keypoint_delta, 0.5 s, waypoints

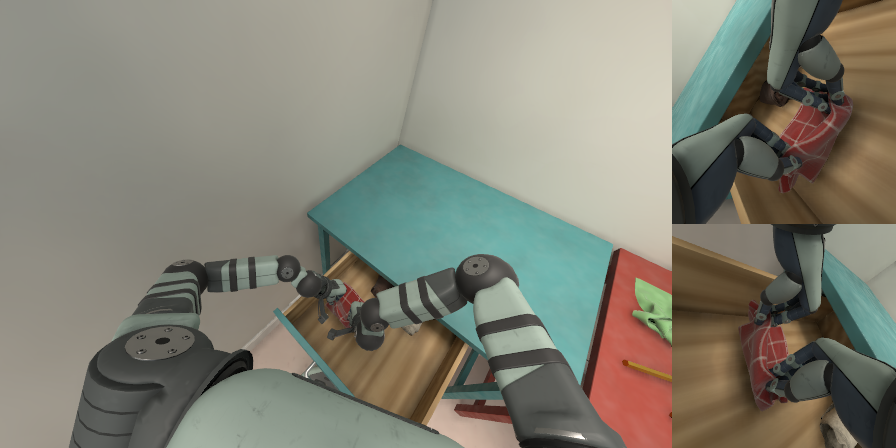R 52 760 196, -14 98 -11, 12 13 99, 0, tips 14 29 105, 22 40 105, 3 43 106, -11 39 103. L -4 757 258, -12 99 -11, -84 -16 -51, 0, tips 13 -29 105, 14 -41 105, 4 -40 105, -10 -39 102. Base. Head 18 52. Camera 1496, 0 79 61, 100 0 0

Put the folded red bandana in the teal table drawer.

R481534483491495489491497488t500522491i494489495m500494497r500499500 L483534482489496490489498490t501481493i502511495m501504498r500500500 B500500500
